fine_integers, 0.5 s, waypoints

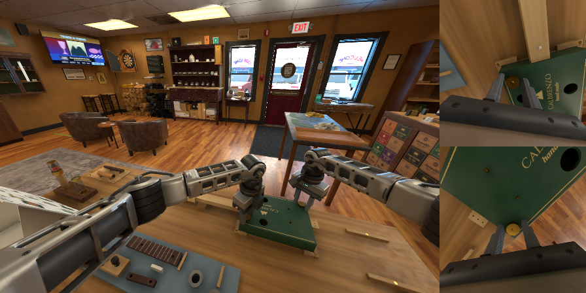R 595 -224 61, 0 0 -100, 69 72 0, 35. L 498 -14 63, -1 -1 -100, 81 -59 0, 35. Base. Camera 130 17 516, 88 16 -44, 18 -98 0
59544,-22390,6149,-11647,-29162,-27,3535,49817,-1370,6343,27981,14253,-159,3534,0,0,0

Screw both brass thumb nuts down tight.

59542,-22338,6139,-834,-31409,-37,3535,49773,-1336,6331,21212,23103,-132,3533,-8,0,-1
